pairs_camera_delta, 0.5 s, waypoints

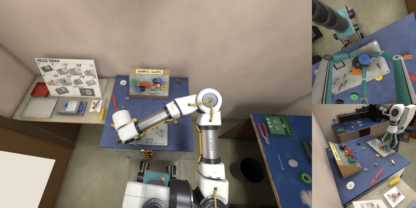R -149 212 854, 0 48 88, -51 -76 42, 53, tips 0 -33 199, 28 16 199, -29 17 199. Base. Camera 905, 0 -48 -88

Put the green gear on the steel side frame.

position x=+50 y=-63 z=-12 rotation rx=+0.1 ry=-0.2 rz=-0.2 thumb thumb_x=+0 thumb_y=+0 thumb_z=+0 index index_x=+0 index_y=+0 index_z=+0 middle middle_x=+0 middle_y=+0 middle_z=+0
